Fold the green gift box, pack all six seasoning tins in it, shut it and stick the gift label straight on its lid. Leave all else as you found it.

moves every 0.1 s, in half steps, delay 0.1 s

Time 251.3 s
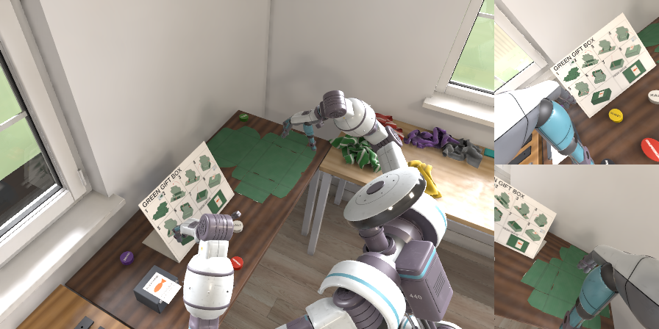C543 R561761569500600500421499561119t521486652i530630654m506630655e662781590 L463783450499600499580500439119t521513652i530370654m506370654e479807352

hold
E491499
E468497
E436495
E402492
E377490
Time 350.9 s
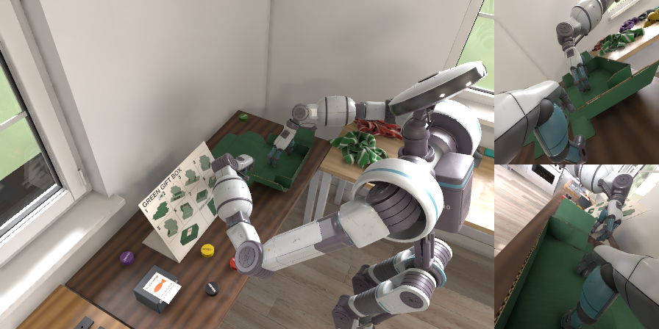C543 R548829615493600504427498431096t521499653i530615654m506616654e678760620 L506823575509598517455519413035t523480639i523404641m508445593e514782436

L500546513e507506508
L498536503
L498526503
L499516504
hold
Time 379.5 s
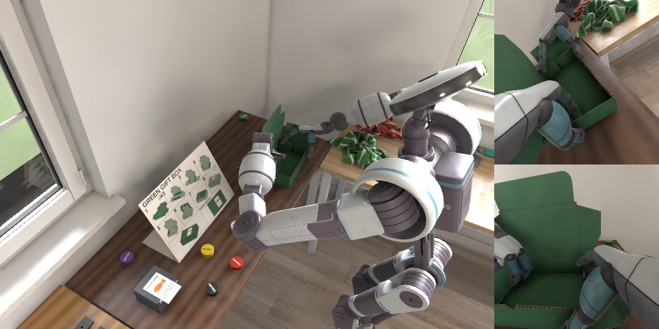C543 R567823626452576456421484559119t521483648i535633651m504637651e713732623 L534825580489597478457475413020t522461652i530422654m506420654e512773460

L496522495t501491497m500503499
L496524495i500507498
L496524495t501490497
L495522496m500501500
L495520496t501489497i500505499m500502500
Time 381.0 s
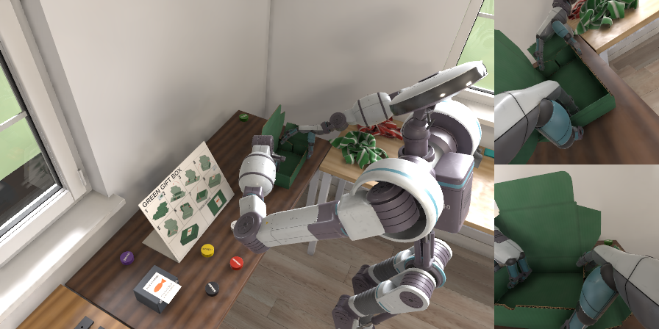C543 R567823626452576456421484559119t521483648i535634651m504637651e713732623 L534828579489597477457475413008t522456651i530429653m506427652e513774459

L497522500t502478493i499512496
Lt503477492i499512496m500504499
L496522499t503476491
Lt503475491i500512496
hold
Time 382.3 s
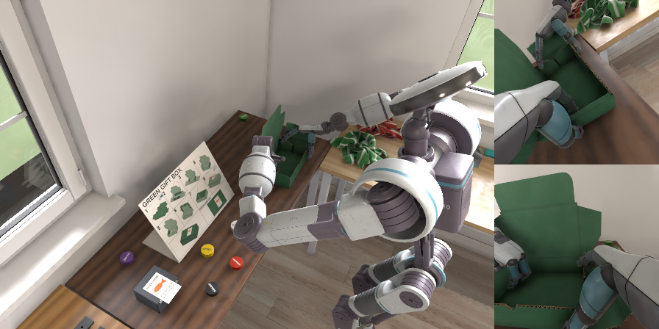C543 R567822626452576457421483559119t521480648i534635651m503638650e714732623 L534829579489597477457475413004t522456652i531432652m507430651e513775459

R500466503i495505497
R500456500498498499500i495503498m502500500
R501456496501496498500i498500500m500499500
R499458489506486499500i500499501
R495464481510476500500i501499501m499500500
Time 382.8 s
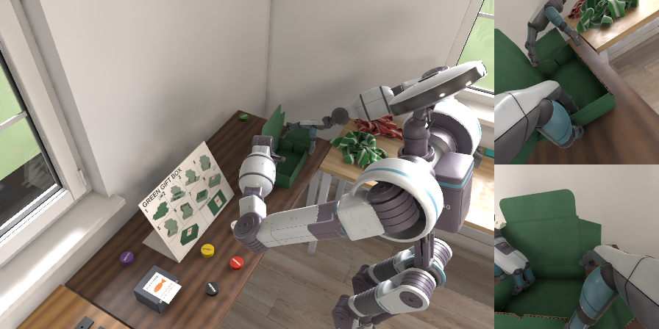C543 R568813625453576456420484558119t521477646i528640647m506639649e715723624 L534829579489597477457475413004t522456652i531432652m507430651e513774459

R495476474511472499500
R492478474513470500500
R491480473513470500500
R491482473512470501500
R490480474512470501500
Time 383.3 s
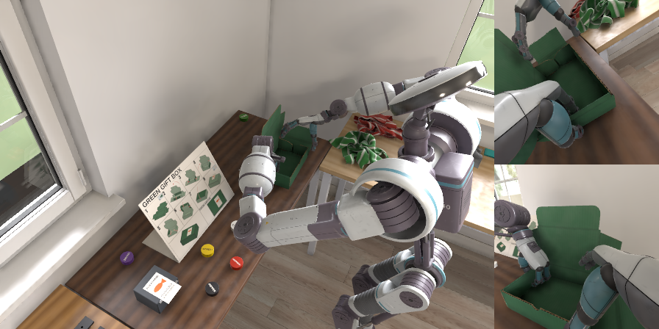C543 R567805618464582456408478534119t521477646i529639648m506639649e716725624 L534829579489597477457475413004t522456652i531432652m507430651e513775459

R491482475513470500500e485500506
R491482475513472500500e484494508
R491482475513472500500
R495490484508480499500
R496498495
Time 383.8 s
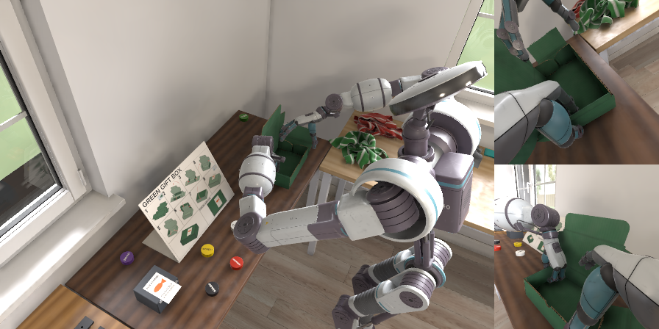C543 R566799610476588459403475503119t521477646i529639648m506639649e712725625 L534829579489597477457475413004t522455652i531432652m507430651e513775459

R499502502
R499502502
hold
Rt511507504i501503498m500501500
Rt549537504i503511495m500511499
Rt574576488i505526484m500527493
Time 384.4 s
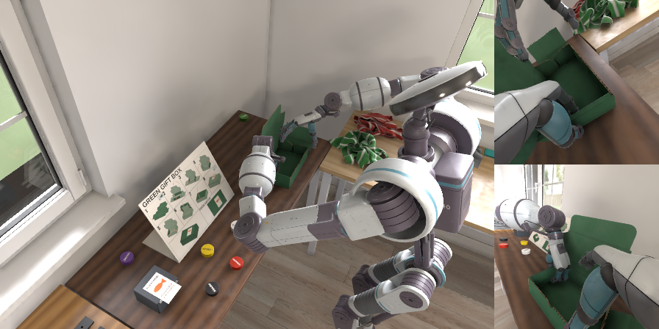C543 R566799610477588459403475501119t523478647i530640648m506640649e711725625 L534829579489597477457475413004t522456652i531432652m507430651e513775459

Rt562607461i506528479m501537485
Rt511612444i505520483m501531484
Rt477579456m501519487
Rt476536480i502508492
Rt483510498i498498502m499500500
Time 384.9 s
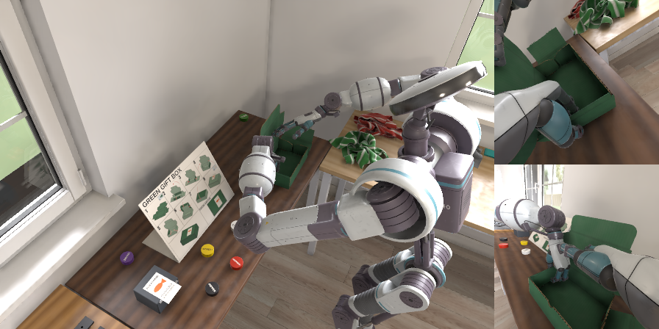C543 R566799609477588459403475502042t592615597i537672625m507682633e711725625 L534829579489597477457475413004t522456652i531432652m507430651e513775459

Rt493490510i490467525m498463521
Rt488473515i487425536m499402514
Rt478456513i493399523m502383473
Rt463447499i499420505m503416440
Rt467457493i501458496m503468450
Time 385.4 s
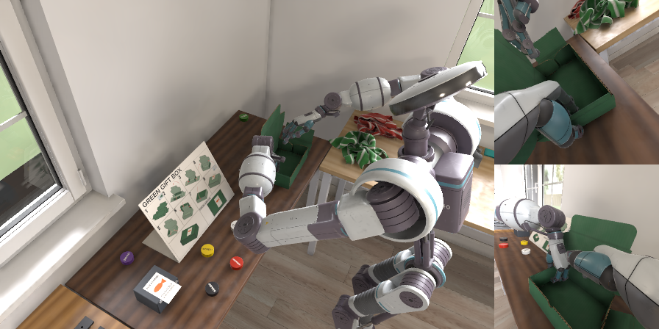C543 R566799610477588459403475501000t565600608i525603658m506586644e711725625 L534829579489597477457475413004t522456652i531432652m507430651e513775459

Rt478473495i500485496
Rt489493494i500496499m500499495
Rt496499496
R493504489502490504500t498500497
R485506473504476511500
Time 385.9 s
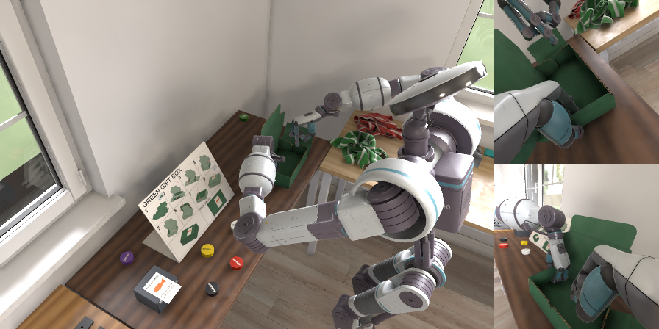C543 R566799610477588459403475501000t532554604i525562654m508554593e711725625 L534829579489597477457475413004t522456652i531432652m507430651e513775459

R480508464507470513500t499501497
R478508463507468513500t499501497
R478506460506466515500
R479508461506466515500t499501498
R479508461506468515500
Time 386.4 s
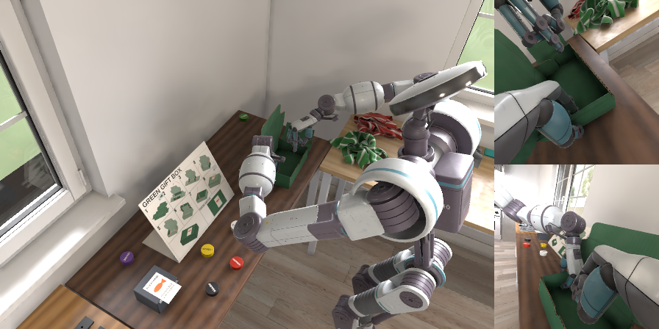C543 R562800600477588459410465474000t530554601i526560654m508554593e705733626 L534829579489597477457475413004t522456652i531432652m507430651e513775459

R479508461505468514500e459526504
R479506461506468512500
R479508461507468513500
R478508460507466513500
R479508461506466512500
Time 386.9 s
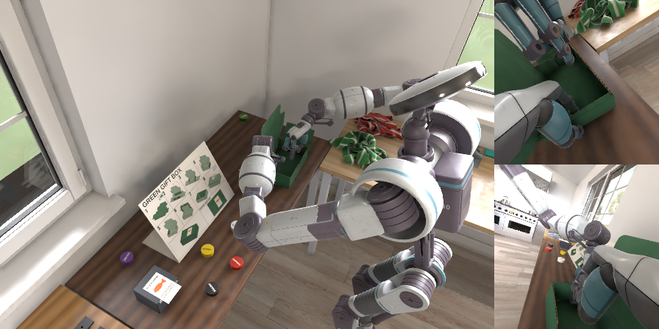C543 R557801588478588458427457447000t530554600i526560654m508554593e694740626 L534829579489597477457475413004t522456652i531432652m507430651e513775459

R478506463506468512500
R479508461506468515500
R481516463506470512500e451520498
R483526467505474509500e452518496
R486534476504482508500e465522493
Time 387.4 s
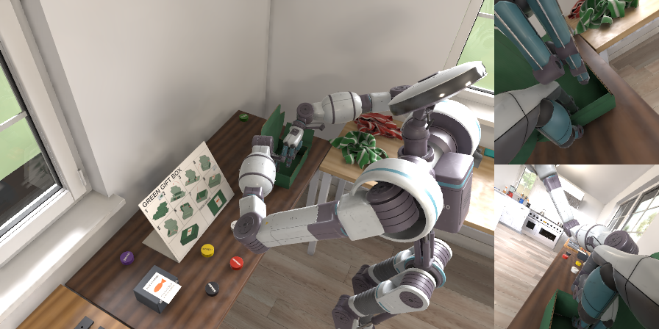C543 R551804576479588458455453424000t530554600i526560654m508554593e679749625 L534829579489597477457475413004t522456652i531432652m507430651e513774459

R493542487e479522491
R495540496500498500500
R497532500 L498520499
R499526502 L498522499
R499528502
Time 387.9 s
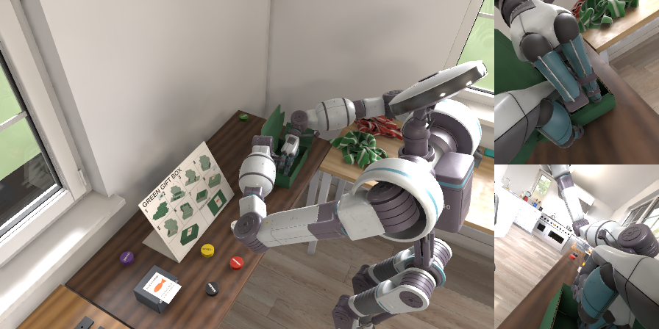C543 R550812573479588458461453421000t530554600i526560654m508554593e676753624 L534829579489597477457475413004t522455652i531432652m507430651e513774459

R498534499
R498540499i500498499 L499524502
R497544500 L499524502
R497546500i501494498
R497548500i501494498 L499522502
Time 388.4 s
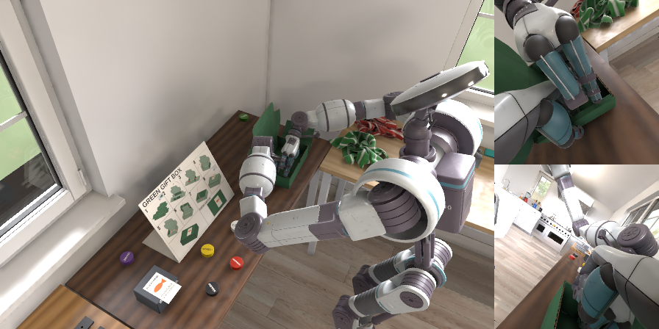C543 R550813574478587456462451421000t530554600i525564655m508554593e676754623 L534829578489597478457475413005t522456652i531432652m507430651e513774459

R497550500i501493498
Ri501492498
hold
R497536498i502488496
R495518496i502489497e498492506
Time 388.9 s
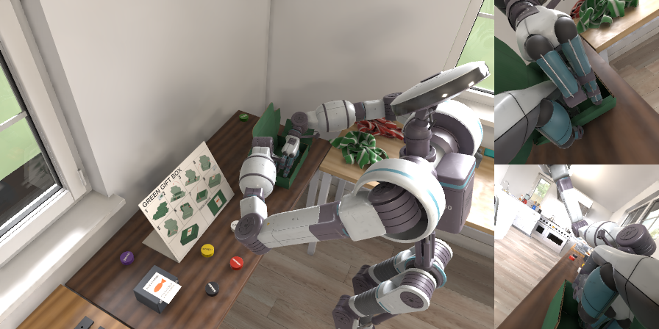C543 R550813574478587455462450422000t530554600i524568656m508554593e676755622 L534830578489597478457475413005t521457652i531432651m507430651e513775459

R496494499i503484495e500480510
R499470507i502486495e506472512
R508450529
R522446557i499500500
R525458565i499505502
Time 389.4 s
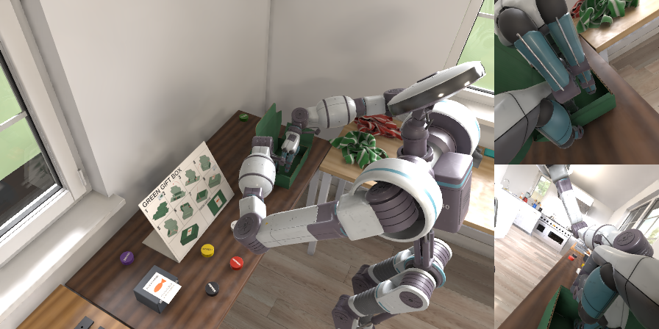C543 R551807576479588458461453421000t529554600i527554652m508554593e678750625 L534830579489597477457475413004t522456652i531432651m507431651e513775459

R522468560
R513482538
R503496515
hold
hold
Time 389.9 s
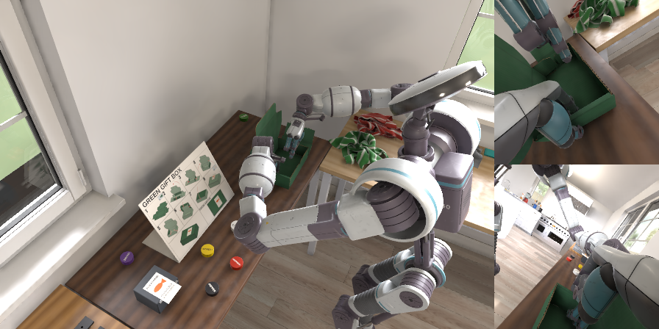C543 R556799588479588458461453421000t529554600i526560654m508554593e683745626 L534830579489597477457475413005t522456652i531432651m507430651e513775459

hold
hold
hold
R498506503
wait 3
Rt500501500i500501500
Rt500502510i499514504m500500508
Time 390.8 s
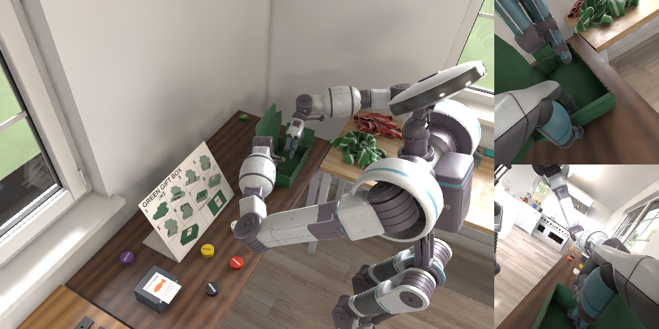C543 R556799588480588458461453421000t529554600i526560654m508554593e682746626 L534830579489597477457475413005t522456652i531432651m507430651e513775459

Rt497488538i497538505m499510532
R499504502t493456553i502557502m498543555
Rt493434538i503551498m498570549
Rt495445514i503530496m499563526
Rt499472499i504518496
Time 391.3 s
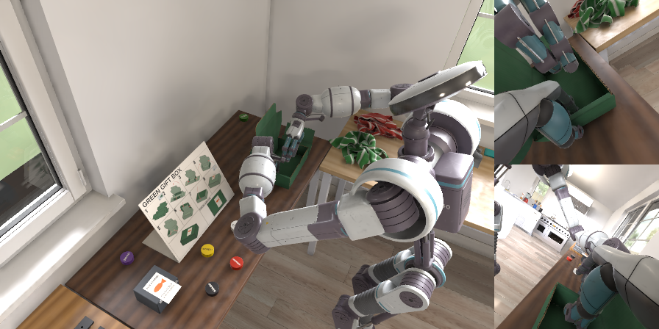C543 R556799588480588458461453421088t522504654i527617657m506608654e682746626 L534830579489597477457475413005t522456652i531432651m507430651e513775459

Rt500490498m500513499
hold
Rm500502500
Ri500501500
Rt500501500i500497501m500498500
R499498507t500504501i500493501m500495500e500490503 L498516499
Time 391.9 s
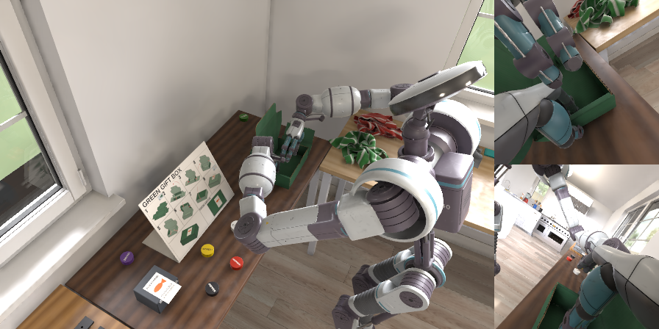C543 R556799588480588458461453421119t522486652i530630654m506630655e682746626 L534830579489597477457475413005t522456652i531432651m507430651e513775459

R500494513501502498500t499507501i500491500m500491500 L497512500
R503488520t499510501i500492499m500490500 L491510488498502499500
R504486521501500498500t500511500i500495498m500489500 L482510474
R504482524503502500500t500511500i500495499m500489500 L473510459500504500500
R505480526504502498500t500510500i500493500m500489500 L471510452
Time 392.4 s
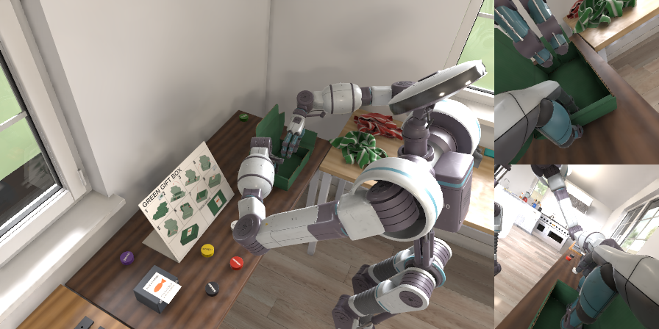C543 R557796592480589459460454421097t522499653i530616654m506616654e683743627 L532830576489597477456475414005t521455651i531431652m507429651e512775457

R506482528502502497500t500510500i500490500m500489500 L471510450497504500500t504474489m500506498
R507484530502502497500t500511500i500489500m500490500 L472508451497504500500e483490457
R509490535504502498500t500511500i500489500m500489500 L471508452
R509492537504502498500t500511500i500489500m500489500 L471508452498502499500
R509496537504502498500t500510500i500489500m500489500e505484504 L471508452498504499500
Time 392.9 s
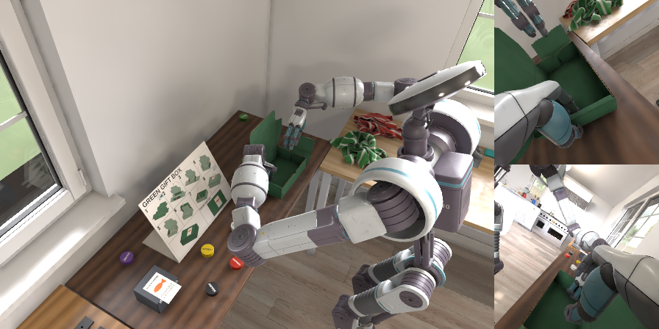C543 R559792602481591463457458420060t521517653i530599654m506597654e686739628 L524830562488597478453475415005t521455651i531431652m507429652e508772442

R509500540505504496500t500509500i500489500m500489500 L471506452
R510504543t500509500i500490500m500495500 L471506452497502500500
R511510541502502497500t500508500i500496500m500495500 L471506452497504500500
R513512543505502496500t500502500i500497500 L471506452
R510512543505504496500t500503500 L471504452498502499500
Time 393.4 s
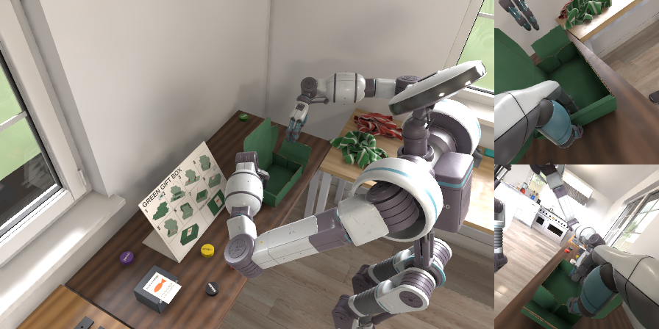C543 R562793612482592466454462420037t521529653i530587654m506587654e687737628 L517830552487597478451475417005t521455651i531431652m507429652e506771433

R510512543505504496500t500503500i500496500 L476504456498504499500
R509514540505502496500t500499500i500500501 L478504460
R509512537505502496500t500501500i500501500e500492503 L485504473
R509510535504502498500i500501500e500490503
R508510532504502498500t500501500
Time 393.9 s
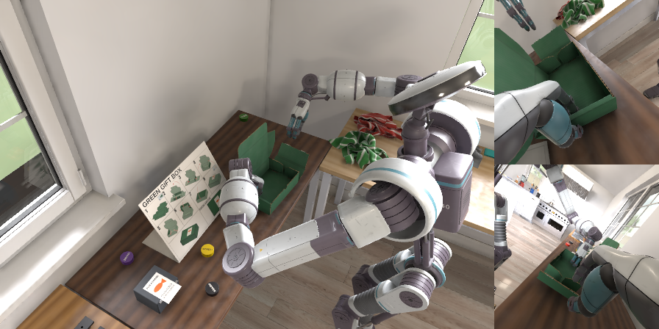C543 R564796623483594471451466419035t521530653i530585655m506585654e687736629 L512830542488597479449475418005t521455651i531431652m506429652e505769423

R508508526504502498500
R505506519 L498504499499500502500
R502504514503502500500
R501504508
hold
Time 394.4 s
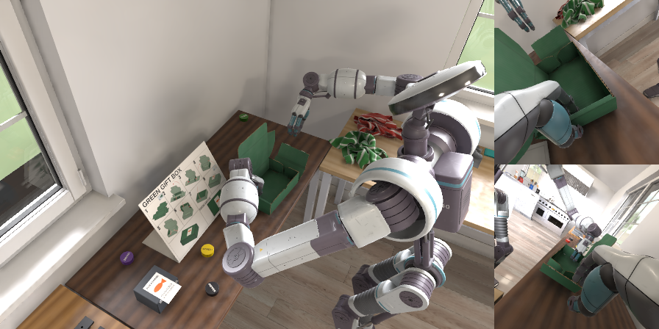C543 R566797629483595474450469419034t521531653i530585655m506585654e687736629 L512830542487597478449475418005t521455651i531431652m506429652e505769423

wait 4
R500498500
hold
R498498499
hold
hold
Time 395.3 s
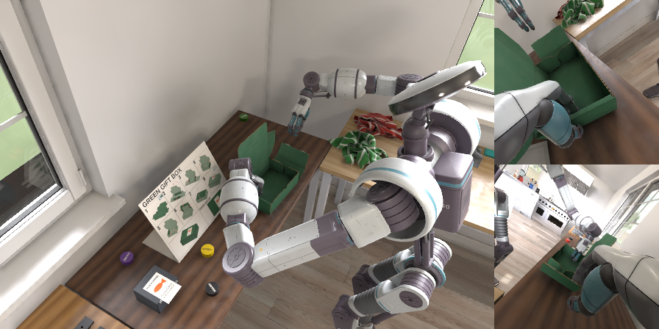C543 R566797629483595474449469419034t521531653i530585655m506585654e687735629 L512830542487597478449475418005t521455651i531431652m506429652e505769423

R517510491498506499500 L499506502
R532522482498510499500 L499510502
R525542481500508500500
R507560485
R493570487e488522496
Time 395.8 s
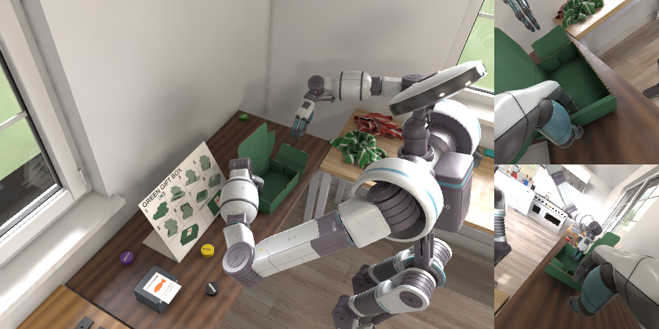C543 R570803626482595475445469422034t521531653i530585655m506585654e693737627 L512830543487597478449475418005t521455651i531432652m506429652e505769423

R490568490
R492558491
R493548489
R485522481 Lt505474490i498514495
R476502466499500502500
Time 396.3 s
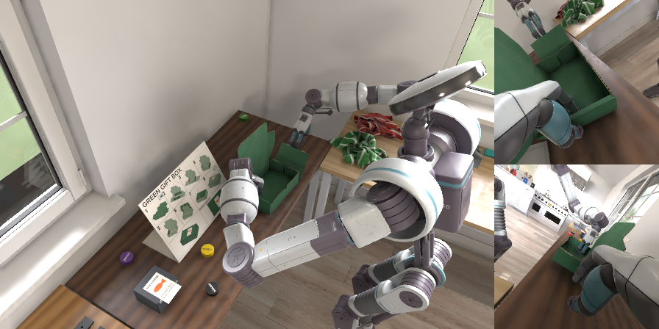C543 R568818623482595474445469422034t521531653i530585655m506585654e689743626 L512830543487597478449475418005t521455652i531432652m507429651e505769423

R469492458498500503500e489502501
R469492458495500504500
R471488462490500507500
R473486464484500511500
R473488464482500514500
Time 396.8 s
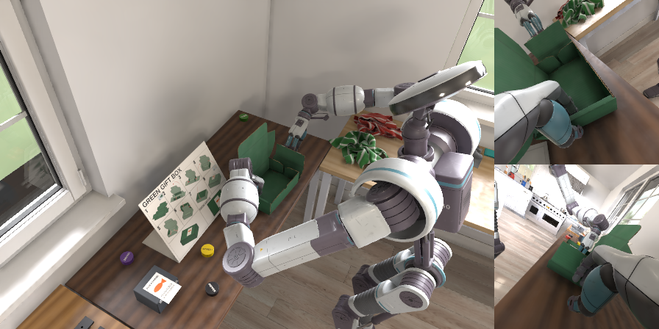C543 R561816613479593470446463424034t521531653i530585655m506585654e687745626 L512830543487597478449475418005t521456652i529432652m506430651e505769424

R473492464481500515500
R472494461482500514500m499501500e489526491
R471494460484500511500e486520492
R469494458490500507500e485518493
R469496458494500505500e484516495
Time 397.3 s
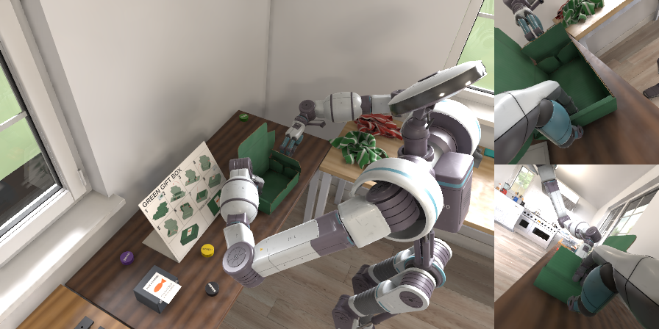C543 R554813602469584455452446431034t521531653i530585655m505585654e684752624 L512830543487597478449475418005t521456652i529432652m506430651e505769424

R469500458m501500500
R469502461501500498500i500503500
R476510469513500490500i500504501
R482514481523500483500
R489512489529500479500i500501500m500502501
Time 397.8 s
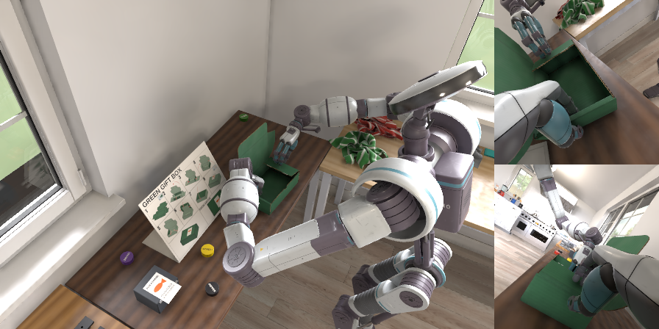C543 R546813591471586458451449429034t521531653i530586655m506584653e678752624 L512830543487597478449475418005t521456652i529432652m506430651e505769424

R492510491530500478500i500499500m500502502e474452520
R492508494533500477500e468448521
R492508494533500477500e465454519
R495512494530500478500e462462513
R494514495530500478500m499500500e457464510
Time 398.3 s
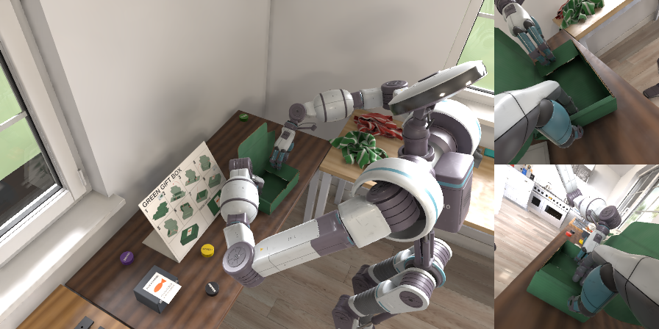C543 R545816589490598485443482420035t521531653i530585655m506586655e670740629 L512830543487597478449475418005t521456652i529432652m506430651e505769424

R492516497530500478500e450468506
R494522495530500478500e446474504
R494528495529500479500m500499500e445478503
R494526498527500481500i500497500e447484500
R496518499517500488500i500494500e466492499
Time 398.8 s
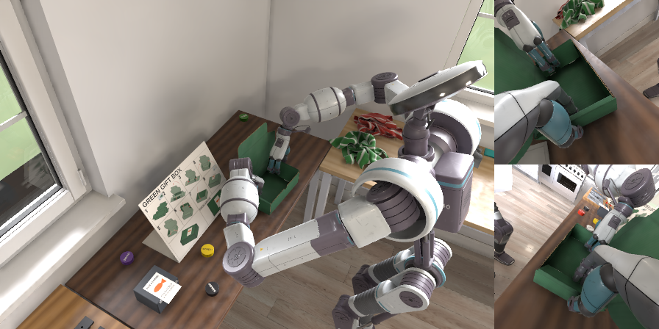C543 R545821589507599509443512419035t521530653i530585655m505586655e659734630 L512830543487597478449475418005t521456652i529432652m506430651e505769424

Ri500499500
R502504504t500507499i500497499m500497499
R504504505
R502506504501500498500i500496499m500497499
R501506506504500498500t500503499i500496499m501497499
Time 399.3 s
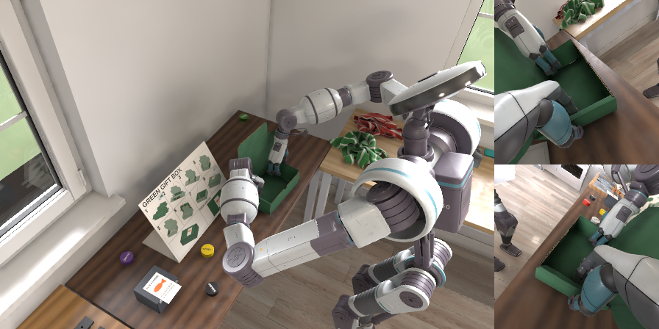C543 R545823589512598516443520420028t521535653i530582655m505584655e655734629 L512830543487597478449475418005t521456652i529432652m506430651e505769424

R501508506505500496500
R502510504505500496500i500496499
R504512505
R504514508502500497500
R504516508502500497500
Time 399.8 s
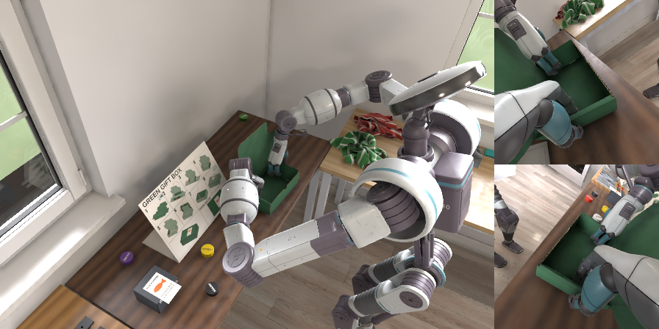C543 R545824590514597520444524421025t521537652i530581654m506583654e653733629 L512830543487597478449475418005t521456652i529432652m506430651e505769424

R504518508t500501500
R504518508
R504518508
R504518508
R504514505
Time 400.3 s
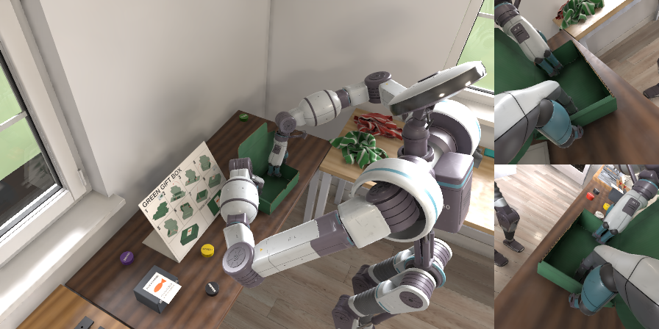C543 R545826591515597521444525421023t522538652i530580654m506582654e653734629 L512830543487597478449475418005t521456652i529432652m506430651e505769424

hold
hold
R499502502500500500500 L499502502500500500500
hold
Rt500501500i500498500
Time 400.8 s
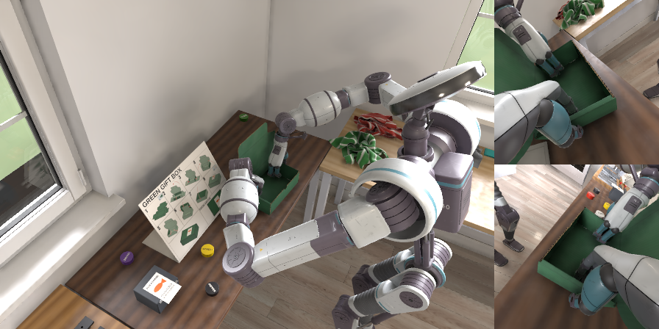C543 R545827591515597520444525421022t522538652i530580654m506582654e653735629 L512829543488597479449475418005t521456652i529432652m506430652e505769424

hold
Rm500499500
Ri500498500
hold
R502506501t500501500i500497500 L500506497499500502500
R504512501 L501508496498500503500
R506512502501498498500m500499500 L501510496
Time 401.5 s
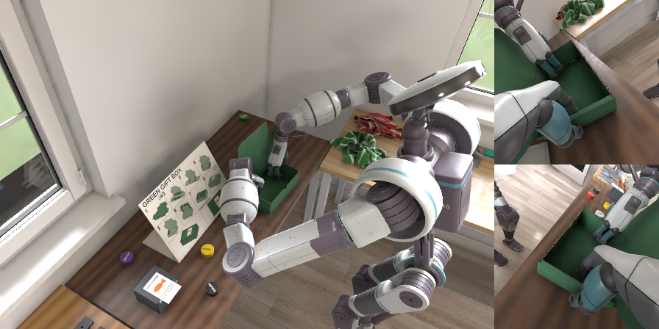C543 R545827591515597521444525421020t522539652i530579654m506581654e653735629 L512829543487597479449475418005t521455652i529432652m506429652e505769424

hold
hold
R503512502
R503514502
R505516504
R505518504t500503500i500499500m500499500
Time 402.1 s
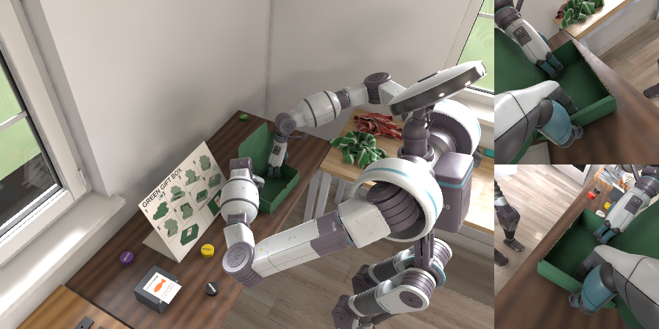C543 R545828590515597520444525421019t522539652i530576654m506580654e653735629 L512829543487597478449475418005t520456652i529432652m506429652e505769424

Rt500504499i500498500m500498500
Rt500505499i500498500
Rt501506499i500497500m500498500
Rt501507499i500496500
Rt501508498i500496499m500498500
Rt501510498i500495499m500498500
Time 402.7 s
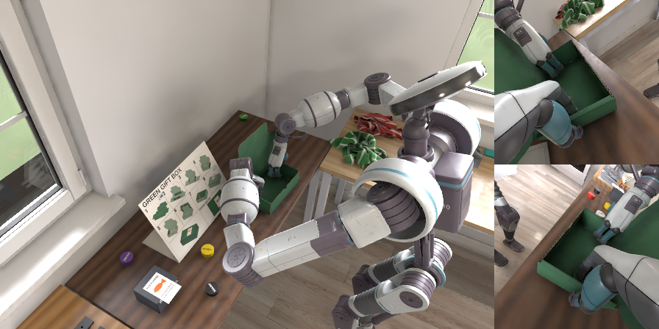C543 R545828590515597520444525421016t522540652i530575653m506577654e653735629 L512829543487597478449475418005t520456652i529432652m506429652e505769424

Rt501511497i500494498m500497499
Rt501511497
R505510504t501512496i500493498
R505502504t501513496m500497499
R503498502i500492498
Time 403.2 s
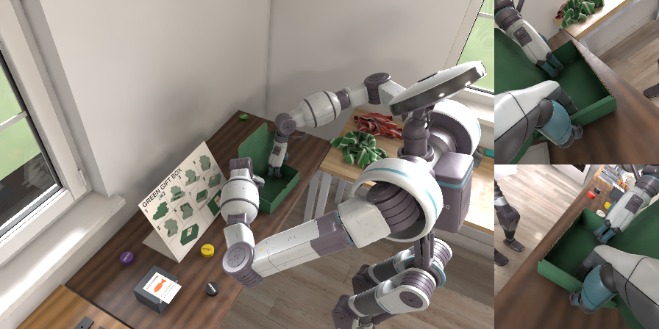C543 R546828591515597521444525421013t522542652i530575653m506576653e653735629 L512829543487597478449475418005t520456652i529432652m506429652e505769424

Rt501513497i499490498
R502500501
R502504501t501514495i499488496m500495498
R502506501t502516495i500486495m500494498 Lt506474490i501514494m500506497
Rt502517494i500486495m500494498
